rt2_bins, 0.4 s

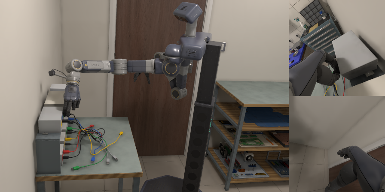R 388 -279 134, 0 0 -100, 100 0 0, 96, tips 15 -12 123, 21 106 124, 4 106 125, -13 107 122, -28 104 102. L 482 632 221, 9 9 -99, 53 -85 -3, 5, tips 7 -38 123, 23 -57 126, 8 -58 126, -11 -43 56, -22 -42 51. Base. Camera -224 1760 834, 26 -90 -36, -95 -30 8

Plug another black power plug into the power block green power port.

0 129 128 128 128 128 128 0 128 128 128 128 128 128 128 128 128 128 128 128 128 128 128 120 130 128 128 128 128 241 117 159 143 130 110 135 131 111 137 128 128 128 128 128 128 128 128 128
